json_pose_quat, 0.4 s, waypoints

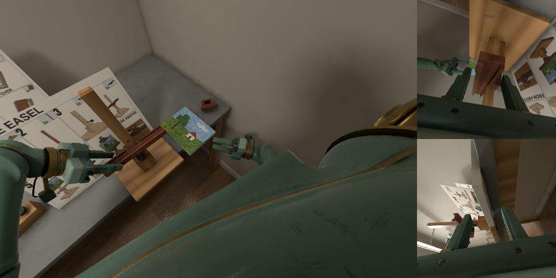R 375 -225 806, 71 71 0, 0 0 -100, 51. L 409 119 960, 4 -63 -78, 95 26 -17, 53. Base. Head -30 60. Camera 104 -33 1419, 43 -25 -87, -50 -87 0
{"right": {"position": [0.375, -0.225, 0.806], "rotation": [0.653, -0.653, 0.271, -0.271], "gripper": 0.051}, "left": {"position": [0.409, 0.119, 0.960], "rotation": [0.210, 0.551, 0.765, -0.259], "gripper": 0.053}, "base": [0.000, 0.000, 0.000], "head": [-0.524, 1.048]}

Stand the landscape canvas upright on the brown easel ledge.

{"left": {"position": [0.407, 0.143, 0.991], "rotation": [0.209, 0.551, 0.765, -0.260]}}
